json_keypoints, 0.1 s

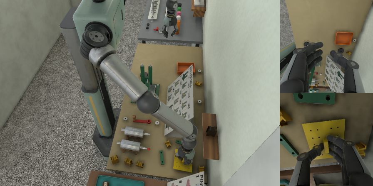R 546 -445 36, 0 0 -100, 100 -9 0, 7, tips 0 -13 145, 23 10 147, 0 12 147, -23 9 147. L 392 367 323, 0 -1 -100, 100 0 0, 20, tips 0 20 145, 23 -18 147, 0 -18 147, -23 -18 147. Base. Camera 415 -942 1277, -13 61 -78, 99 15 -5
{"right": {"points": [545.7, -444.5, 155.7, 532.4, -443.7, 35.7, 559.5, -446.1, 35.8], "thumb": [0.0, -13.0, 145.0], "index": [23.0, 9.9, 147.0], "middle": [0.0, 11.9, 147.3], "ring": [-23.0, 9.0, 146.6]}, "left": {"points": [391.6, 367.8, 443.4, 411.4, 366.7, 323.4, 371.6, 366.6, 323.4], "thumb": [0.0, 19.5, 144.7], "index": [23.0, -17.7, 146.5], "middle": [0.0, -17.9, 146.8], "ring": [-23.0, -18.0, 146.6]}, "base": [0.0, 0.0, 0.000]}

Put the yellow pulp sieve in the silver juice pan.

{"right": {"points": [545.3, -444.5, 189.4, 535.7, -444.0, 69.4, 555.6, -445.7, 69.4], "thumb": [0.0, -2.0, 140.4], "index": [23.0, 4.7, 145.0], "middle": [0.0, 5.1, 145.0], "ring": [-23.0, 5.3, 145.0]}, "left": {"points": [391.4, 367.7, 443.6, 411.3, 366.6, 323.6, 371.4, 366.5, 323.6], "thumb": [0.0, 19.6, 144.6], "index": [23.0, -17.8, 146.5], "middle": [0.0, -18.0, 146.7], "ring": [-23.0, -17.4, 146.7]}}
